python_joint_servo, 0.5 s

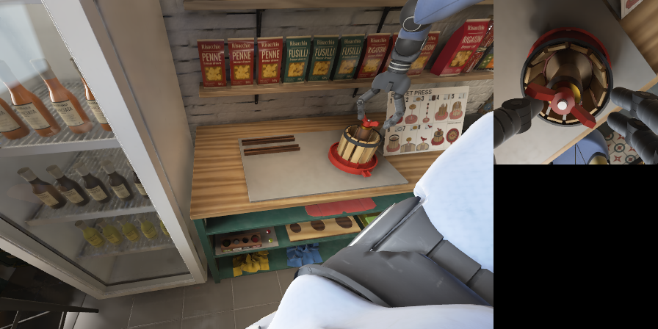R joints 3 135 -42 104 -44 36 -99, 408 -865 236, -1 0 -100, -95 -32 1, 72, tips 0 -47 176, 15 47 178, -15 48 178. Torso joints 618. Base. Camera 122 -55 639, 60 -41 -68, -57 -82 0
arm.servo_j([0.059, 2.365, -0.740, 1.807, -0.775, 0.632, -1.733])
arm.gripper.move(0.072)
arm.move_thumb(0.000, -0.047, 0.176)
arm.move_index(0.015, 0.047, 0.178)
arm.move_middle(-0.015, 0.048, 0.178)
torso.move(0.618)
base.move(0.000, 0.000, 0.000)

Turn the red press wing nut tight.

arm.servo_j([0.007, 2.406, -0.885, 1.728, -0.608, 0.703, -2.308])
arm.gripper.move(0.075)
arm.move_thumb(0.000, -0.050, 0.177)
base.move(0.000, 0.000, 0.001)
